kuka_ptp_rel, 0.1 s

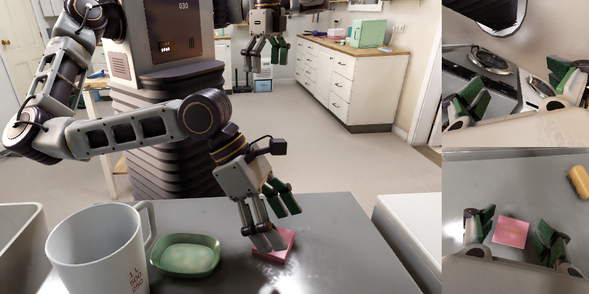R joints 33 42 -32 98 -136 71 13, 696 -267 51, 54 17 -82, 29 -96 0, 83. L joints 96 37 -82 119 -81 98 -97, 427 54 237, 0 0 -100, 0 100 0, 112. Torso joints 354. Camera 897 -593 393, -64 62 -44, 71 70 -5

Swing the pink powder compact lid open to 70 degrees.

R: PTP_REL {A1 0.03, A2 -0.27, A3 -0.18, A4 -0.55, A5 -0.17, A6 -0.38, A7 -0.18}
